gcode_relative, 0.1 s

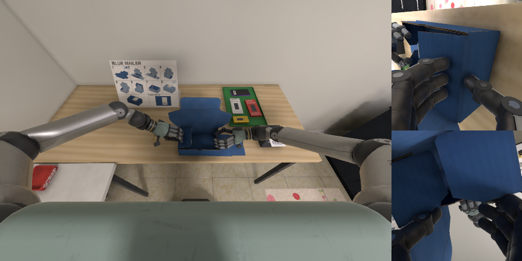R 491 -115 83, 3 97 -24, -97 8 24, 46, tips 0 -28 143, 23 38 146, 0 36 147, -23 36 147. L 481 94 89, -2 -72 -69, 3 69 -72, 20, tips 0 19 144, 23 -18 147, 0 -19 147, -23 -18 147. Base. Head 0 56. Camera 121 2 697, 56 0 -83, 0 -100 0

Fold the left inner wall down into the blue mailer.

T1 G91 G1 X0.0 Y0.0 Z0.0 A0.0 B0.0 C0.0 S55.5
T2 G91 G1 X-0.7 Y-1.5 Z-4.2 A2.3 B-0.1 C0.1 S19.9
